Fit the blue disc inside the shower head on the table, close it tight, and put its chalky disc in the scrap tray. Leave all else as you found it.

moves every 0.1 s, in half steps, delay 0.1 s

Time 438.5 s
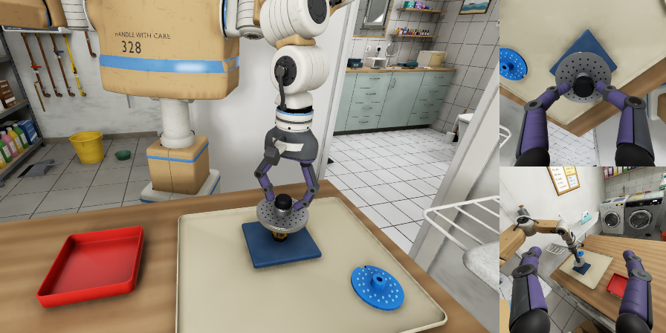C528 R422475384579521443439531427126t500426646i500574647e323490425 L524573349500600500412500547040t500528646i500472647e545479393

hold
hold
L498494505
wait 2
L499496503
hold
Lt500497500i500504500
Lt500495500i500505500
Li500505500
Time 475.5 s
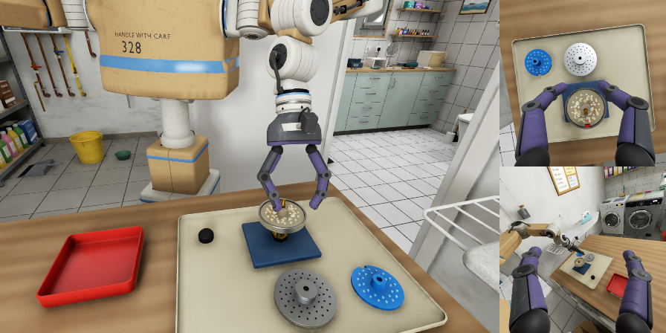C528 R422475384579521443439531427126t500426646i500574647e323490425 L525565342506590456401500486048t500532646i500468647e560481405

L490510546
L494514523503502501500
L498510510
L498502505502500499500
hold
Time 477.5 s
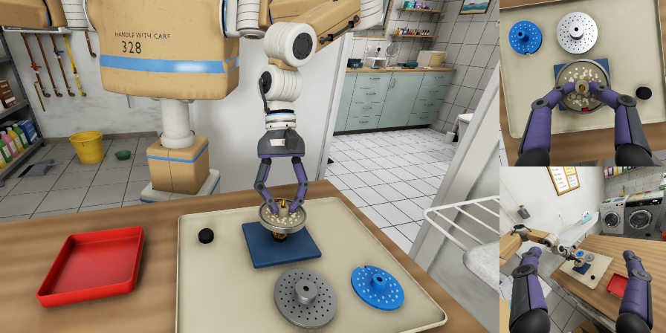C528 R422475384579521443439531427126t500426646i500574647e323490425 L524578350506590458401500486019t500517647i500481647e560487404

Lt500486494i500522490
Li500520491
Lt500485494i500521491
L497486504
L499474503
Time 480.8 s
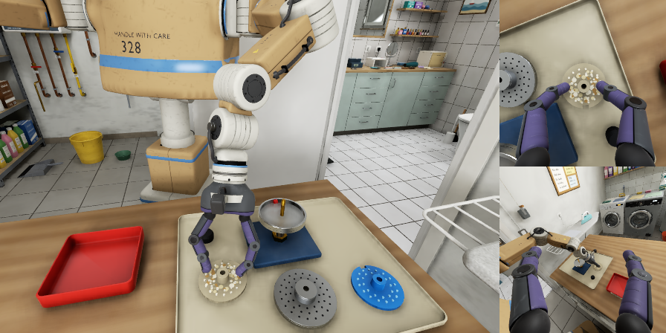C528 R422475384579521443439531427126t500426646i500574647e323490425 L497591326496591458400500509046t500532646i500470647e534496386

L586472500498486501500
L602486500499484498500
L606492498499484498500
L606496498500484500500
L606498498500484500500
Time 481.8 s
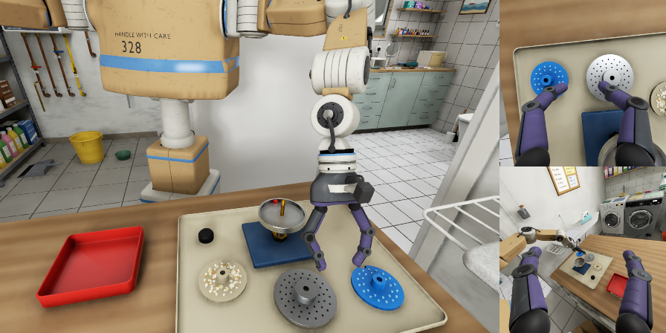C528 R422475384579521443439531427126t500426646i500574647e323490425 L548585324508590457402500482048t500533646i500468647e556493400

L568504500500490500500
L541508501500492500500
L520510503499494498500
L505504502
hold
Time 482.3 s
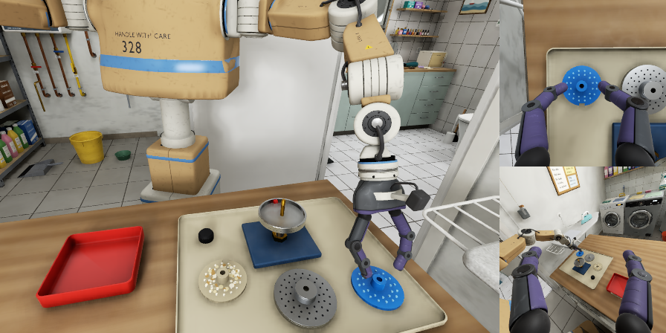C528 R422475384579521443439531427126t500426646i500574647e323490425 L564588323511590457403500474048t500533646i500468647e559496401

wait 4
L497496504
hold
hold
L497504504t500495500i500505500
L497514504
L499524503t500495500i500505500
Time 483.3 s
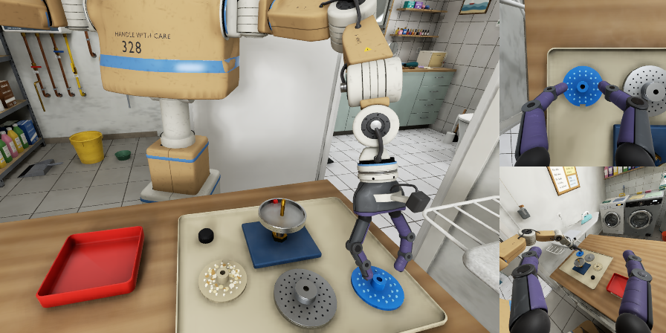C528 R422475384579521443439531427126t500426646i500574647e323490425 L564589323512590457404500473044t500530646i500470647e558498401

L499528503t500495500i500505500
L500522504t500495500i500505500
L497512504t500495500i500505500
L497504504t500495500i500505500
Lt500495500i500505500
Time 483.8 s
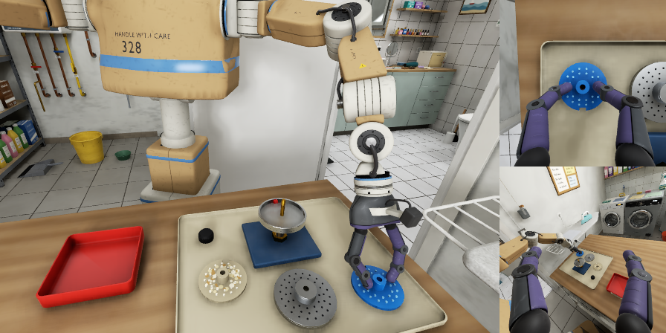C528 R422475384579521443439531427126t500426646i500574647e323490425 L564595323512590457404500473031t500523646i500476647e556501400

L499496503t500495500i500505500
Lt500495500i500505500
Lt500495500i500505500
Lt500499500i500501500
Lt500495498i500508497
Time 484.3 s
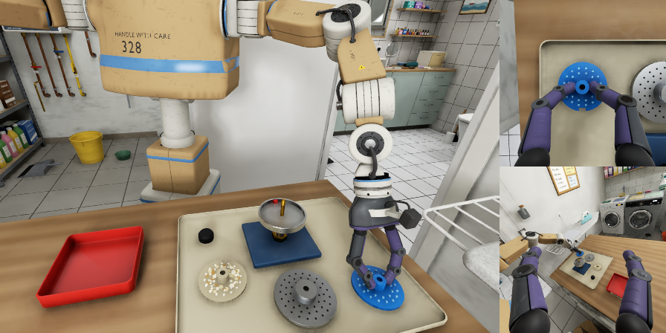C528 R422475384579521443439531427126t500426646i500574647e323490425 L564596323512590457404500473019t500517647i500482647e556501400

Lt500490495i500516493
Lt500486493i500522490
Li500520491
L497494504t500486495i500520492
L497484504t500487495
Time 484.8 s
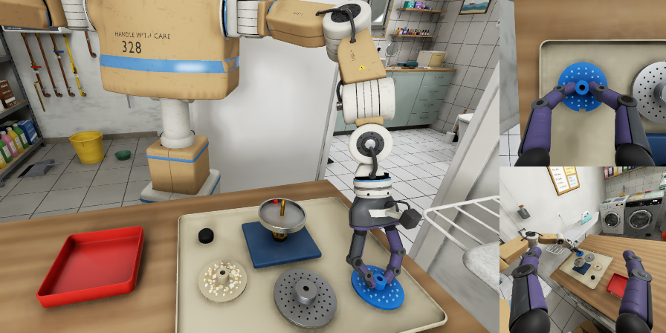C528 R422475384579521443439531427126t500426646i500574647e323490425 L564596323512590457404500473016t500515645i500483646e556501400

L497472504
L496450505
L490430507
L477414517
L460404528500502500500
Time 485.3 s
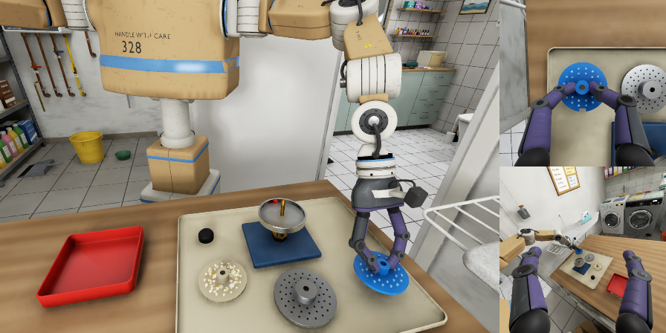C528 R422475384579521443439531427126t500426646i500574647e323490425 L563584324512589457404500473016t500516645i500483646e559496402

L442414540
L426428548
L415446554
L409460559
L406474561
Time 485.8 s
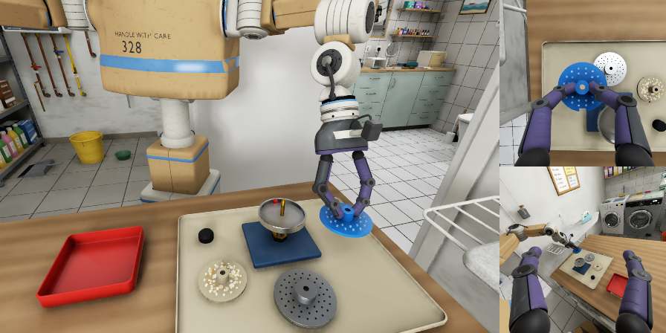C528 R422475384579521443439531427126t500426646i500574647e323490425 L545566336512589456403500474016t500516645i500483646e565486409

L406484561
L415494554503502501500
L431502546
L455510531e477490478
L479514516e482500483
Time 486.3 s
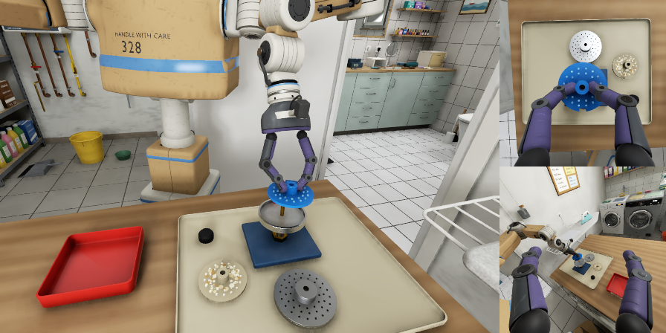C528 R422475384579521443439531427126t500426646i500574647e323490425 L525564349511589457403500475016t500516645i500483646e561483404

L492508506e491502491
hold
hold
hold
L499498503
L499502503
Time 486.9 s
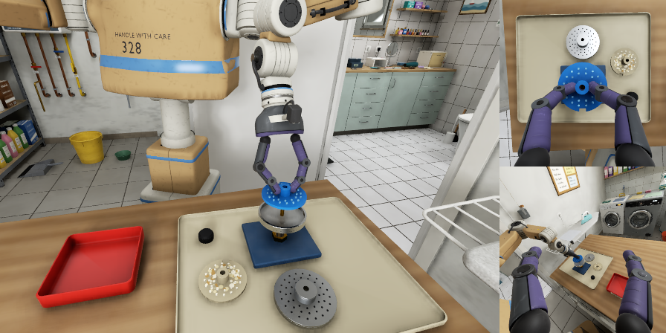C528 R422475384579521443439531427126t500426646i500574647e323490425 L523566350511590457403500475016t500516645i500483646e559483403

L499504503
L499506503
L499508503
L499508503
L499508503
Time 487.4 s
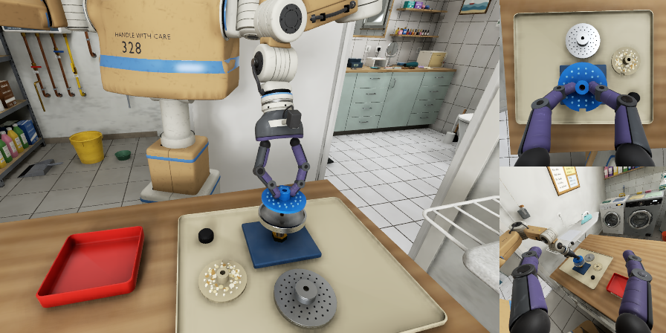C528 R422475384579521443439531427126t500426646i500574647e323490425 L523569350511590457403500475016t500516645i500483646e559484403

L499508503
L498508501
L498508501
L497508504
L498508505
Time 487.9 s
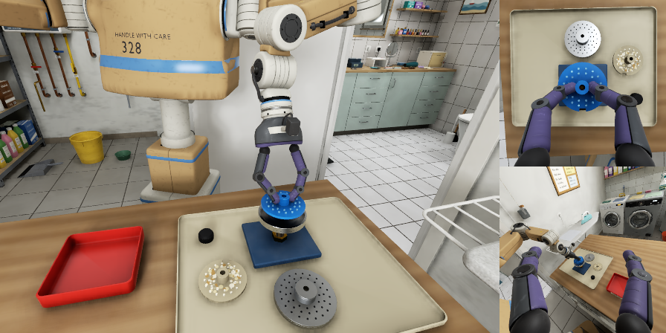C528 R422475384579521443439531427126t500426646i500574647e323490425 L523572350511590457403500475016t500516645i500483646e558486402

L499508503
L499508503
L499508503
L499506503
L499506503
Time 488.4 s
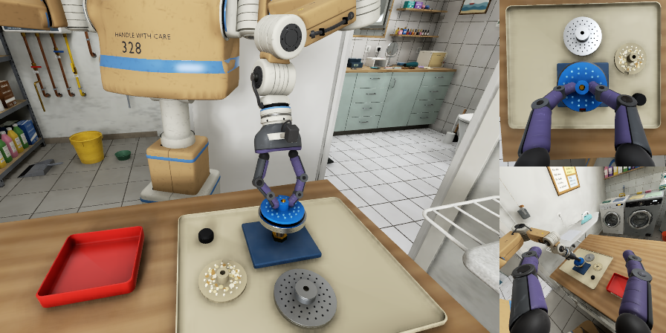C528 R422475384579521443439531427126t500426646i500574647e323490425 L523575350511590457403500475016t500516645i500483646e558487402

L499508503
L498508501
L498508501
L499504503
hold
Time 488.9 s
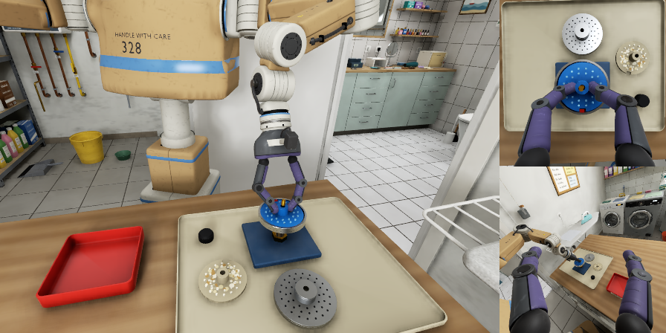C528 R422475384579521443439531427126t500426646i500574647e323490425 L523578350511590457403500475016t500516645i500483646e558489401

L499498503
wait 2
Lt500493498i500511497
L499494503t500501500i500501500
L499492503t500502500i500498500
L499490503t500504500i500496500
L499484503t500511500i500489500
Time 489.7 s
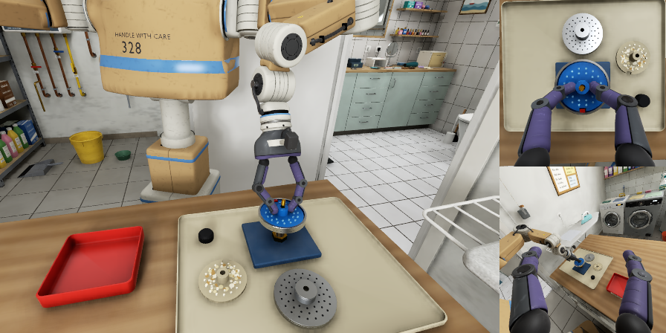C528 R422475384579521443439531427126t500426646i500574647e323490425 L523578350511590457403500475019t500518646i500482647e558489401

L499474503t500522500i500478500
L498454501t500519500i500482500
L501440493
L509450457500502500500
L517476421500506500500t500501500
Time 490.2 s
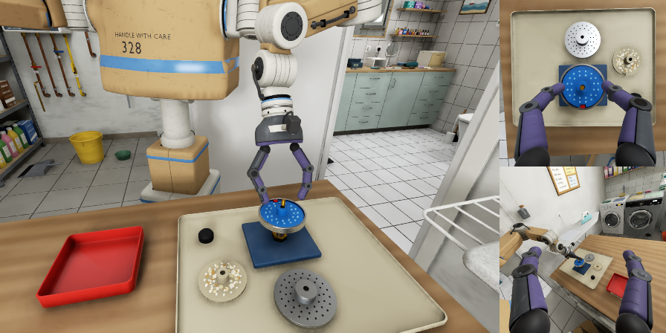C528 R422475384579521443439531427126t500426646i500574647e323490425 L524567348511590457403500476061t500539646i500462647e559484402

L522502400500506500500e470500473
L523522399499506498500
L522544409497508499500
L518562427497508499500
L512568450497506499500
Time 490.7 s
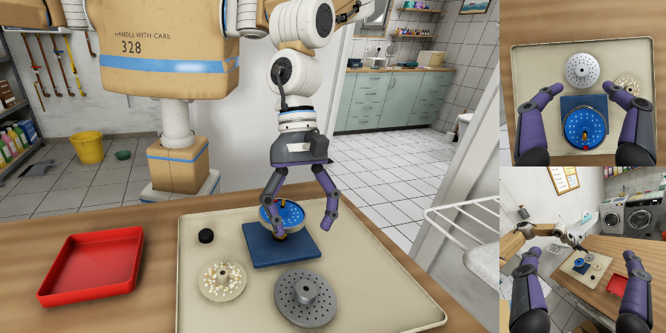C528 R422475384579521443439531427126t500426646i500574647e323490425 L529573323508590457402500481062t500540646i500461647e549489394

L507566474497504499500
L502550492498504501500
L500532500
L499512503
hold
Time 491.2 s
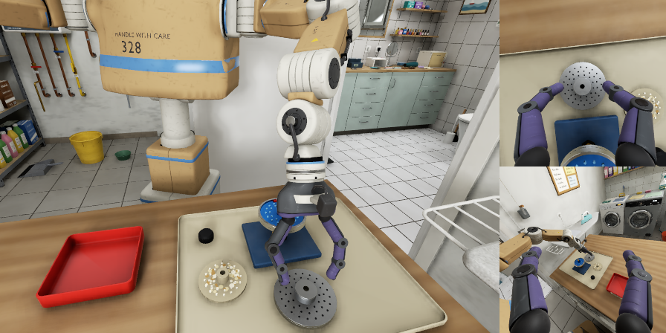C528 R422475384579521443439530427126t500426646i500574647e323490425 L531586318506590457401500484062t500540646i500461647e546496392

hold
hold
L499506503t500495500i500505500
L500516504
L500524504t500495500i500505500
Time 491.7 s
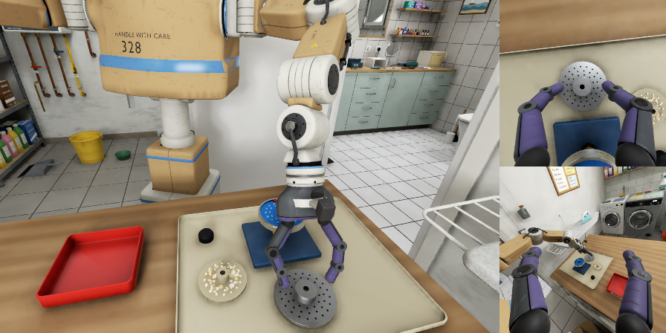C528 R422475384579521443439531427126t500426646i500574647e323490425 L531589318506590457401500484056t500536646i500464647e545497392

L500526504t500495500i500505500
L500522504t500495500i500505500
L500514504t500495500i500505500
L497506504t500495500i500505500
Lt500495500i500505500
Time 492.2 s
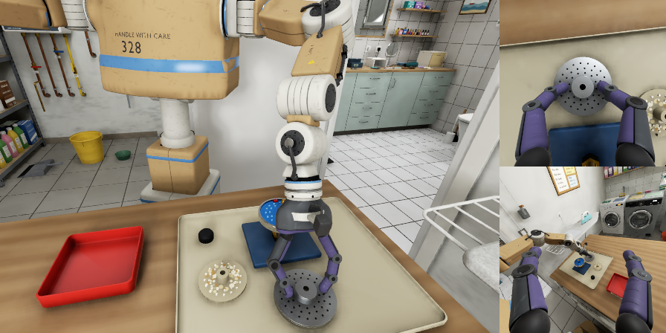C528 R422475384579521443439531427126t500426646i500574647e323490425 L531595318506590457401500484042t500529646i500470647e544501391

L499496503t500495500i500505500
Lt500495500i500505500
Lt500495500i500505500
Lt500495500i500505500
Lt500496499i500506499
Lt500491496i500514495
Lt500485494i500522491
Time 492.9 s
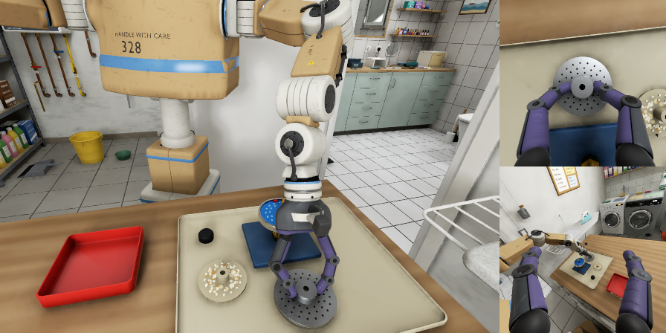C528 R422475384579521443439531427126t500426646i500574647e323490425 L531595318506590457401500484032t500524647i500475647e544501391

Lt500485494i500523491
Lt500484495
L499488503
L499476503
L497458504
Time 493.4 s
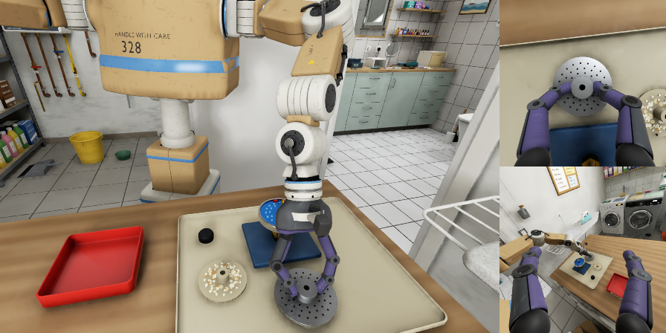C528 R422475384579521443439531427126t500426646i500574647e323490425 L531593318507590457401500484029t500522646i500477646e545500392

L498440505
L497422511
L495408516
L493404529
L489410544502498499500
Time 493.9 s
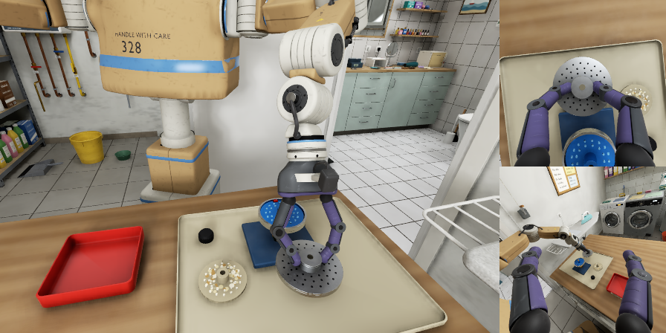C528 R422475384579521443439531427126t500426646i500574647e323490425 L530576320506590456401499485029t500522646i500477646e549491394

L484428563
L481450580
L478472591e528482528
L477490594e525490525
L480502581e515498515
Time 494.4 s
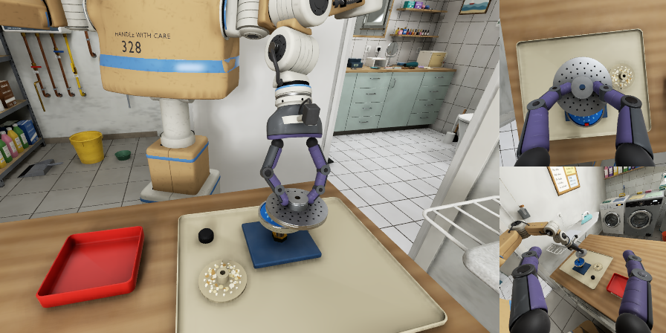C528 R422475384579521443439531427126t500426646i500574647e323490425 L526562339507590456401500484029t500522646i500477646e558482402

L484506567
L490510541
L496514518
L497510506
hold
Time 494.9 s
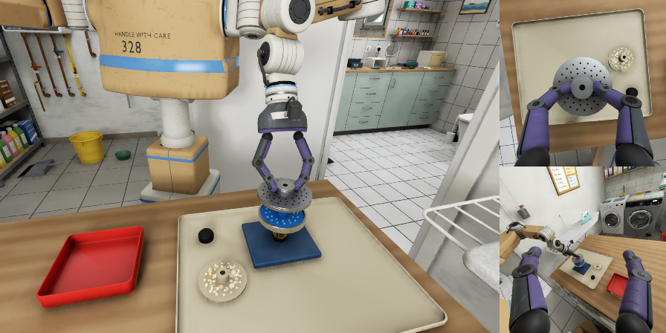C528 R422475384579521443439531427126t500426646i500574647e323490425 L524566350507590457401500484029t500522646i500477646e561483405

hold
hold
L499496503500498500500
L499500503
L499504503
